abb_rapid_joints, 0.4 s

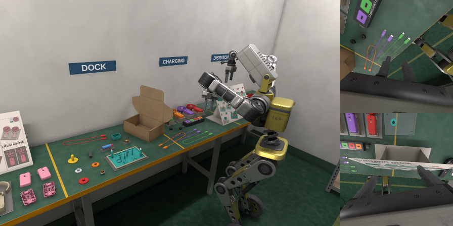R joints -14 130 29 97 -50 94 -156, 381 -342 1111, 0 0 -100, 0 -100 0, 110. L joints 118 12 -107 98 -64 92 -1, 374 47 972, -5 27 -96, -99 -17 0, 31. Torso joints 343. Base. Camera -134 1325 1507, 50 -77 -40, -83 -56 5
T_ROB_R: MoveAbsJ [-13.6,129.7,29.1,97.5,-50.4,94.3,-155.8], vmax, fine, tool0;
T_ROB_R: g_MoveTo 110.0;
T_ROB_L: MoveAbsJ [118.1,12.1,-107.2,98.4,-63.9,92.3,-1.4], vmax, fine, tool0;
T_ROB_L: g_MoveTo 31.4;
Set_torso [343.3];
Set_base [0.0,0.0,0.0];

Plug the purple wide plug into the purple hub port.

T_ROB_L: MoveAbsJ [115.6,10.9,-111.4,91.6,-58.9,93.0,15.4], vmax, fine, tool0;
T_ROB_L: g_MoveTo 30.8;
